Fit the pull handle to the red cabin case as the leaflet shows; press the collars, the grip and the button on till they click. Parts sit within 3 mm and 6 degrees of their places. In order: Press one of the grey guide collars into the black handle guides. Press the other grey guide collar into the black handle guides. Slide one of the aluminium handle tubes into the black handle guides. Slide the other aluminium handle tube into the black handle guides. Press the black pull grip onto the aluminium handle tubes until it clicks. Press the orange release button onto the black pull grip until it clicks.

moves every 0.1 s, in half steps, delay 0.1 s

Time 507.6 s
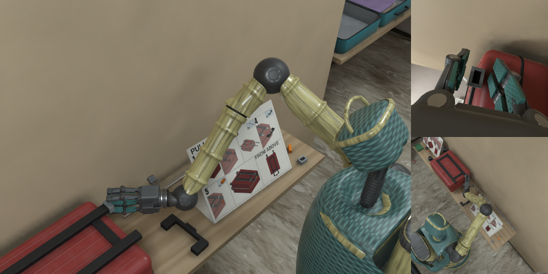C543 R430804497400500493500600500046e557726561

R504500500
R513500501
R525494506503500498500e516478499
R537488510508498497500e527462497
R552476515516498495500e546440497
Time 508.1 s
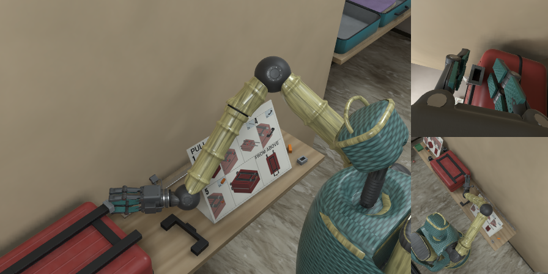C543 R433804498400500492500600501046e558724561

R564468523522496491504e564420493
R575454533532494487500
R583444538538492486506
R587436540542488483500
R587432545545486481508
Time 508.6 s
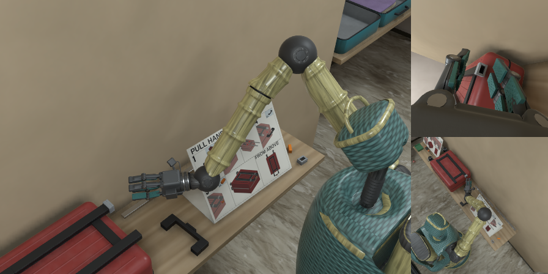C543 R451794505401511489508597525046e577702558

R588434546546484483500
R590440545546482483500
R592452549546478483500e638440494
R595462549544474484500e633460513
R598478552544472484500e628482538
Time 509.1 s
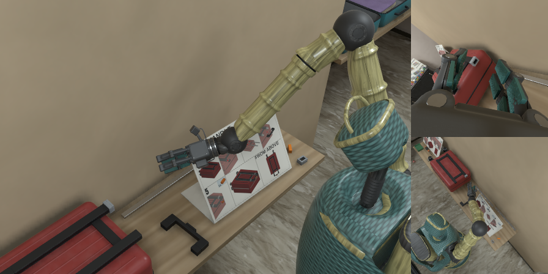C543 R475778517407532483514576563054e614679553

R602492554544470484500e625502561
R605504555545468486500e624524585
R605510555544466487500e623546602
R601514552536464487500e616566614
R595512549533464489500e609580613
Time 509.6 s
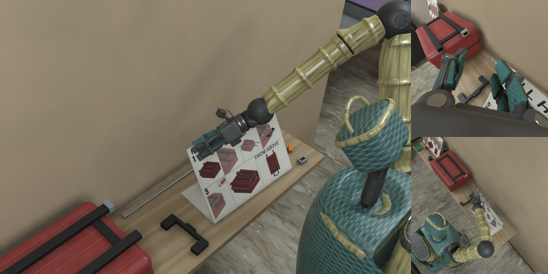C543 R503776530418552475500543590054e648681571

R588512546531464490500e602594613
R585512546530464491500e596606608
R588512546527464490500e591612596
R592512549528460492500e589618586
R596512548526458493500e587616571
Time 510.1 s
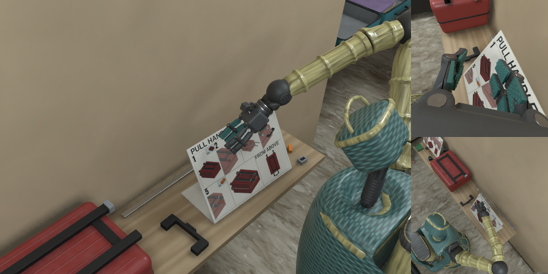C543 R528779543433566467472518594054e675706598

R601514552526454493500
R607514553524450492500
R608514555522448493500
R608514555520446494500
R608512552517444497500
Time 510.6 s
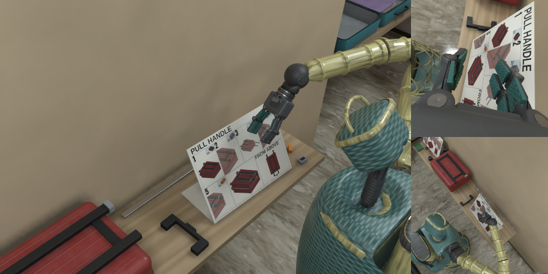C543 R558783558455579458431499573054e703739612

R607512553514444496500
R605516555512444497500
R602522554511444498500
R591534551509444499500
R576550547508444497500
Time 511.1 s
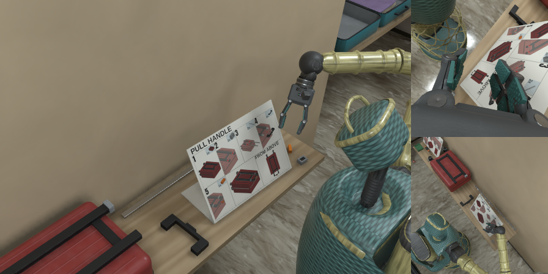C543 R587788572478584450405493529054e718759612

R559570541508444495500
R545584538508444495500
R534600535508444495500
R526612533508444495500
R520612532506446494500
